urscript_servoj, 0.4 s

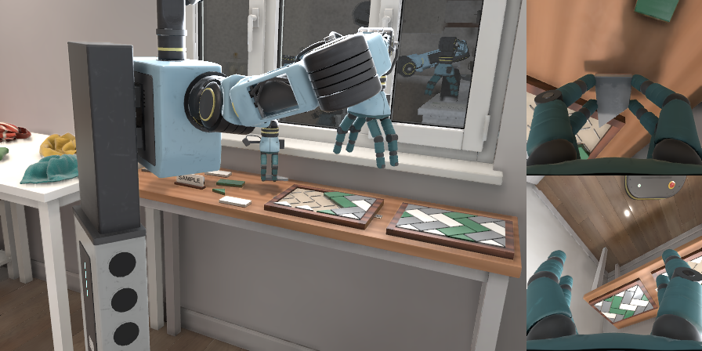R joints -10 106 29 126 113 -95 -48, 353 -311 275, 0 0 -100, 0 100 0, 112, tips 19 -66 131, 19 66 131, -19 66 131, -19 -66 131. L joints 92 53 -109 92 -87 71 97, 495 272 55, -2 -4 -100, 51 86 -5, 39, tips 19 27 131, 19 -29 131, -19 -29 131, -19 26 131. Torso joints 687. Base. Camera -346 -1018 506, 51 81 -28, 85 -53 3
servoj([-0.1725, 1.8514, 0.4992, 2.1993, 1.9807, -1.6552, -0.8299]) # right
rq_move(0) # right
set_thumb([0.019, -0.066, 0.131]) # right
set_index([0.019, 0.066, 0.131]) # right
set_middle([-0.019, 0.066, 0.131]) # right
set_ring([-0.019, -0.066, 0.131]) # right
servoj([1.5977, 0.9333, -1.9100, 1.6136, -1.5192, 1.2415, 1.6952]) # left
rq_move(166) # left
set_thumb([0.019, 0.027, 0.131]) # left
set_index([0.019, -0.029, 0.131]) # left
set_middle([-0.019, -0.029, 0.131]) # left
set_ring([-0.019, 0.026, 0.131]) # left
set_torso([0.687])
set_base([0.000, 0.000, 0.0000])

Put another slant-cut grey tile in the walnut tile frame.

servoj([-0.1704, 1.8483, 0.4987, 2.2003, 1.9808, -1.6572, -0.8296]) # right
servoj([1.5283, 0.5106, -1.8302, 1.1815, -1.4290, 1.2697, 1.9006]) # left
rq_move(200) # left
set_thumb([0.019, 0.018, 0.129]) # left
set_index([0.019, -0.014, 0.127]) # left
set_middle([-0.019, -0.016, 0.128]) # left
set_ring([-0.019, 0.013, 0.127]) # left
